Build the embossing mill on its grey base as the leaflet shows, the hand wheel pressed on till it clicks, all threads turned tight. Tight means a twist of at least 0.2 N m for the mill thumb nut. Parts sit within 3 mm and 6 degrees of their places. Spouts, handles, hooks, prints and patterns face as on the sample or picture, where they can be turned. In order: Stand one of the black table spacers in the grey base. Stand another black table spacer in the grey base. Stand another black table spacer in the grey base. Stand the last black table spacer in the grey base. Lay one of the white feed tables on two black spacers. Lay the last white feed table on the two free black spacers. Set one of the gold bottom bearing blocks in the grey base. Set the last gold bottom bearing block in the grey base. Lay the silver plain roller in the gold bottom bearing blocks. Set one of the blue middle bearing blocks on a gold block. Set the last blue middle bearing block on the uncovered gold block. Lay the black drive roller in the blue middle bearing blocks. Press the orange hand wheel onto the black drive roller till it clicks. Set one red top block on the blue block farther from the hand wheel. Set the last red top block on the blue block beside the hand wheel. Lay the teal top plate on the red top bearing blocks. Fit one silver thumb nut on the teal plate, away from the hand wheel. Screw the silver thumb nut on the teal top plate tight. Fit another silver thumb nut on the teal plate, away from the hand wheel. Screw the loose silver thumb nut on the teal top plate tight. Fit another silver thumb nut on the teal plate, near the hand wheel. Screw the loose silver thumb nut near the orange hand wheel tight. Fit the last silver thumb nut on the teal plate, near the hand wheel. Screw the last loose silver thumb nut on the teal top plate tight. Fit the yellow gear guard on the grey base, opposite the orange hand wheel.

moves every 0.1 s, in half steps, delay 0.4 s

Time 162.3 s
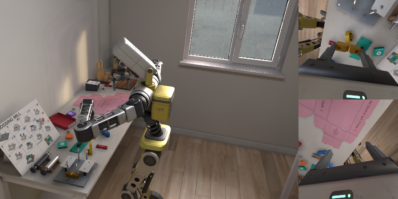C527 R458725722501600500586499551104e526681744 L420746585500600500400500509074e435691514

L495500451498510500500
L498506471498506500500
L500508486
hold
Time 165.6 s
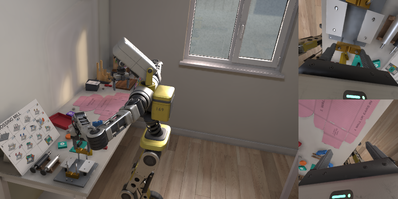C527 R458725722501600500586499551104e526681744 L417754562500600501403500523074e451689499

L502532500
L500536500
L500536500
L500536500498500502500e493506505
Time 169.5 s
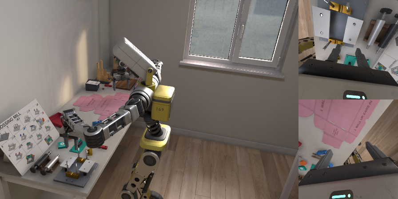C527 R458725722501600500586499551104e526681744 L398751557501600500403501523048e445689504

L438530483
L455520490
L475512493
L488506496
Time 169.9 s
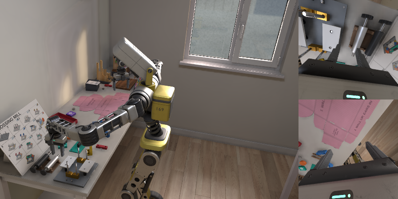C527 R458725722501600500586499551104e526681744 L382759553501600500403501523048e439692510

L496502499
hold
hold
hold
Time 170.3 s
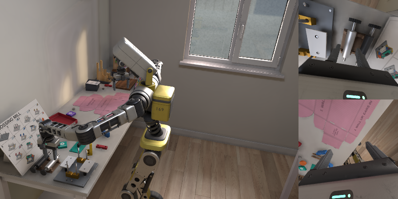C527 R458725722501600500586499551104e526681744 L373763551500600500403500523048e435694515

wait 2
L500504500500502500500
L500512500
L500522502
L500530500
L500534500500502500500
L500534500
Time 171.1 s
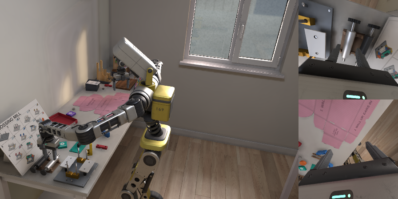C527 R458725722501600500586499551104e526681744 L373763551500600500403500524048e434694516

L500526500
L500516500
L500508500
hold
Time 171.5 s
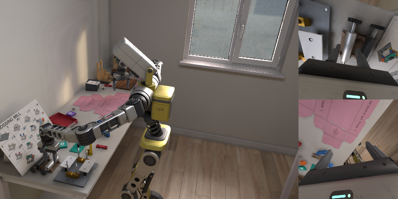C527 R458725722501600500586499551104e526681744 L373770551500600500403500525048e434698517

hold
L500500500500500500472
hold
hold
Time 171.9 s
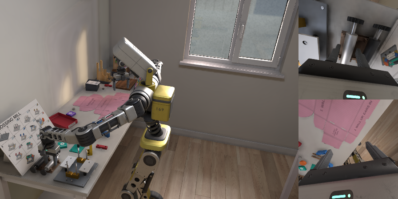C527 R458725722501600500586499551104e526681744 L373774551500600500403500525048e434699518

hold
hold
hold
L500490500
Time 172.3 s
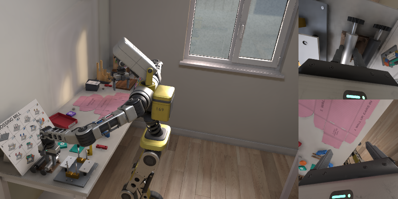C527 R458725722501600500586499551104e526681744 L373774551500600500403500525031e434699518

L500478500
L500458500
L504440501
L518428500
L535426497
L555434493
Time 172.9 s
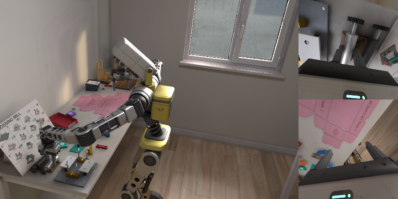C527 R458725722501600500586499551104e526681744 L373770551500600500403500525031e434697517

L572444490e547466448
L583448487500498500500
L588450488
L590454488
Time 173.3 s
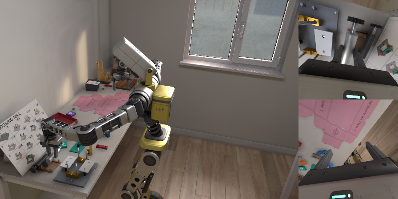C527 R458725722501600500586499551104e526681744 L379757550500600500403500525031e437693512

L584460489
L572478492
L553498493
L533524496
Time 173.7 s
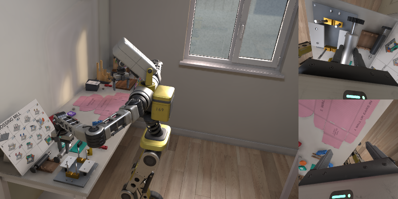C527 R458725722501600500586499551104e526681744 L400746547499600500403499524031e453685498

L516544498
L508556499
L502560498
L500554500
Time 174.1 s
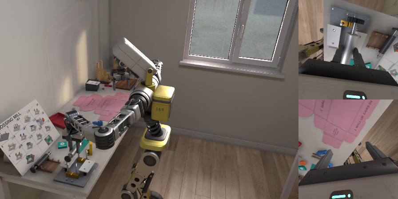C527 R458725722501600500586499551104e526681744 L412746546500600500403500524031e461683494

L500542502
L502528500
L500514500
L500504500
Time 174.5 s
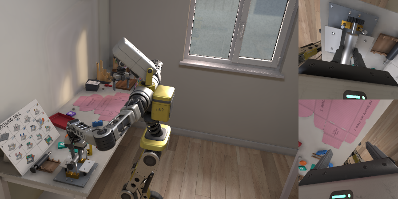C527 R458725722501600500586499551104e526681744 L413760546500600500403500524031e460686494

hold
hold
hold
hold
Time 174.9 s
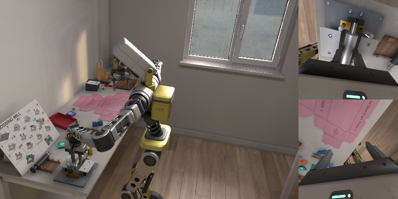C527 R458725722501600500586499551104e526681744 L413765546500600500403500524031e459687495

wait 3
L500498500502500500500
L500502500502502500500
L502506500502502500500
L502508502
L500510500
L500510500
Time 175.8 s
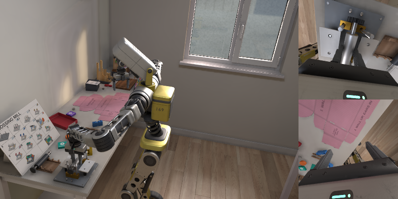C527 R458725722501600500586499551104e526681744 L413765545500600501403500524031e459687495

L500508500
L500508500
L500508500
L500506500
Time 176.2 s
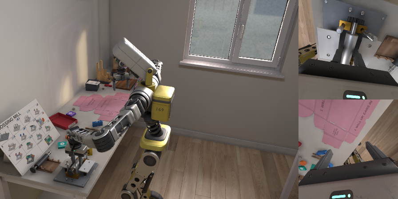C527 R458725722501600500586499551104e526681744 L413768545500600501403499525031e459688495

hold
hold
L502500502502500498510
L502500502502500498504
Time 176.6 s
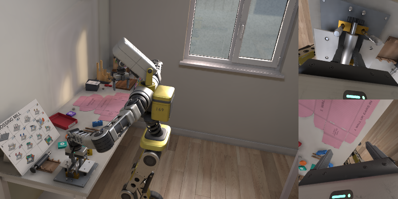C527 R458725722501600500586499551104e526681744 L413771545500600502403500525031e458689496

hold
L500502500
hold
hold
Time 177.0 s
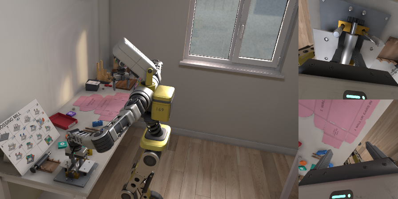C527 R458725722501600500586499551104e526681744 L413771546500600502403500525041e458689496

hold
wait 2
L500490500
L500476500
L500458500
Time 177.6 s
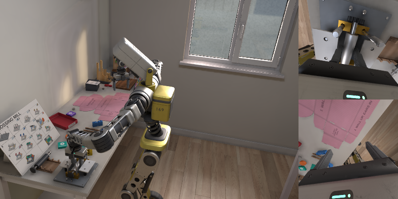C527 R458725722501600500586499551104e526681744 L413771546500600502403500525035e458689496

L500442500
L500426502
L501420506
L501432520500498500500
